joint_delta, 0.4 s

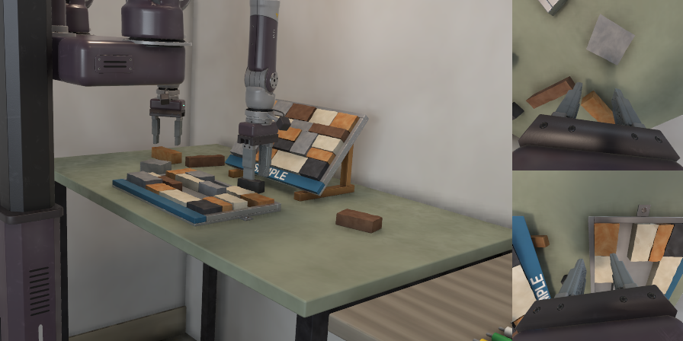R joints -12 61 14 105 -7 0 -79, 393 -121 80, 0 0 -100, -99 -14 0, 45. L joints 21 55 34 72 0 20 18, 444 338 80, -1 0 -100, -64 77 0, 55. Torso joints 905. Base. Camera -607 -1213 413, 66 72 -22, 74 -67 5

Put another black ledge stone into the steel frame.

R502503491509498495499500 L499496502504499497501500 B544584379
